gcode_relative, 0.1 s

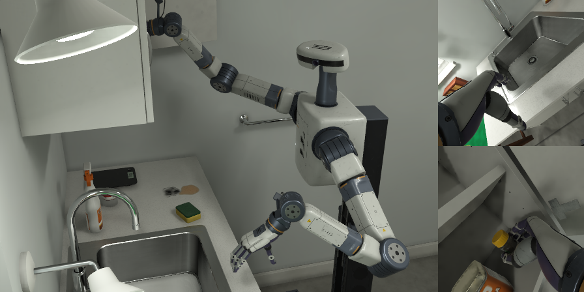R 788 -281 699, 85 49 -18, 50 -86 3, 37, tips 15 19 124, 21 71 126, 4 72 125, -13 71 121, -28 69 109. L 365 402 137, 0 0 -100, -100 0 0, 96, tips 15 12 123, 21 -106 124, 4 -106 125, -13 -107 122, -28 -104 102. Base. Camera 567 1603 1077, -8 -91 -42, -100 9 -2

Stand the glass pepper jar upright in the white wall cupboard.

T1 G91 G1 X3.3 Y-0.2 Z-5.2 A0.0 B0.0 C0.0 S22.6
